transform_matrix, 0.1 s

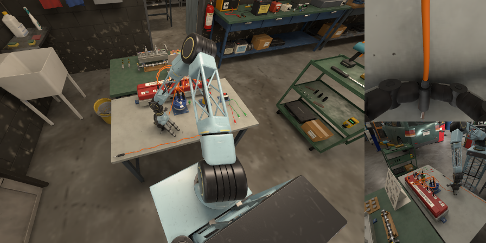R 641 17 4, -12 -2 -99, -78 -62 11, 9, tips 0 -18 155, 30 118 163, 0 14 158, -30 114 166. Base. Camera 6 170 974, 53 -27 -81, -45 -89 0
matrix: 0.619 -0.776 -0.118 0.641 -0.783 -0.621 -0.025 0.017 -0.054 0.108 -0.993 0.004; gripper: 0.009; thumb: 0.000 -0.018 0.155; index: 0.030 0.118 0.163; middle: 0.000 0.014 0.158; ring: -0.030 0.114 0.166
base: 0.000 0.000 0.000

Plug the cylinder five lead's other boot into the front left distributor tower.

matrix: 0.620 -0.778 -0.103 0.642 -0.784 -0.620 -0.032 0.016 -0.039 0.101 -0.994 0.030; gripper: 0.000; thumb: 0.000 -0.001 0.147; index: 0.030 0.110 0.169; middle: 0.000 -0.014 0.140; ring: -0.030 0.110 0.169
